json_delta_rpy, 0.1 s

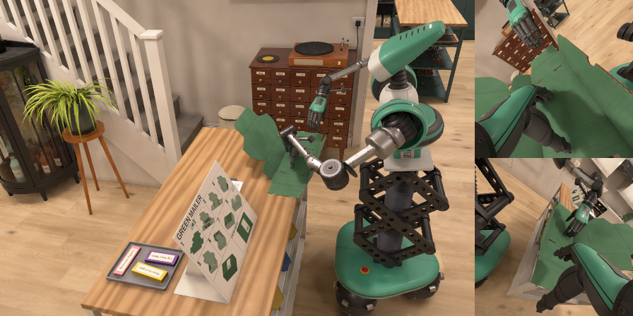R 374 -262 870, 1 2 -100, 23 97 2, 96, tips 15 -11 124, 21 102 125, 4 104 125, -12 105 121, -28 102 103. L 465 25 820, 1 6 -100, 4 100 6, 96, tips 15 10 124, 21 -104 124, 4 -103 125, -12 -105 122, -28 -100 104. Base. Camera 248 1603 1884, 25 -80 -55, -96 -26 -6

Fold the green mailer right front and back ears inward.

{"right": {"position": {"x": -8.2, "y": -0.2, "z": -2.0}, "rotation": {"roll": 0.6, "pitch": -0.2, "yaw": 0.1}}}
